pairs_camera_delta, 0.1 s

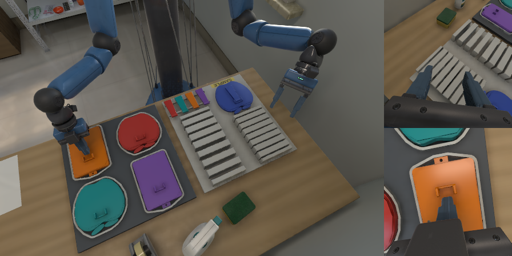R -392 82 755, 13 73 67, -91 36 -21, 0. L 307 -64 690, -37 86 35, -83 -47 29, 60. Base. Camera 741, 0 -49 -87

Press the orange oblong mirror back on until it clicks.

R: position x=+6 y=-6 z=-2 rotation rx=+1.4 ry=+0.1 rz=+0.1 | L: position x=-2 y=+3 z=-2 rotation rx=+0.2 ry=+0.1 rz=-0.1 | base forward=+0 left=+0 turn_left=-0.1
